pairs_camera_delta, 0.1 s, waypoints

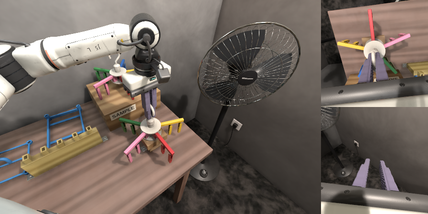R 653 166 304, 30 -2 95, 92 27 -28, 28. L -35 23 500, 0 72 69, -79 42 -44, 7. Base. Head 18 44. Camera 547, 0 -72 -69

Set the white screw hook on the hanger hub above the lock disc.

R: position x=+0 y=+1 z=+1 rotation rx=-0.3 ry=+0.0 rz=-0.1 | L: position x=+0 y=+1 z=+1 rotation rx=+0.0 ry=+12.5 rz=+11.9 grip=-7 | base forward=+0 left=+0 turn_left=+0.0 | head pan=-0.1 tilt=+0.0
